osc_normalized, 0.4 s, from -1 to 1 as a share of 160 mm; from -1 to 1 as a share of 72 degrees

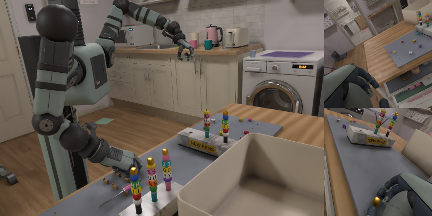R 322 -378 7, 1 43 -90, 100 -1 1, 13, tips 15 22 90, 14 58 91, 5 37 63, -8 34 56. L 471 273 219, -15 -31 -94, -91 42 0, 13, tips 14 -21 90, 14 -58 92, 5 -36 62, -8 -34 55. Base. Camera 531 -993 410, -14 94 -32, 99 13 -8

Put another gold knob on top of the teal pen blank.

[0.000, 0.000, 0.000, -0.001, 0.001, 0.001, 1.00, -0.002, 0.037, 0.003, 0.001, -0.021, 0.004, 0.000, 0.000, 0.000, 0.000, 0.000, 0.000, 0.000, 0.000, 0.000, 0.000, 0.000, 0.000, 0.66, 0.000, 0.000, 0.000, 0.000, 0.000, 0.000, 0.000, 0.000, 0.000, 0.000, 0.000, 0.000, 0.000, 0.000, 0.000]
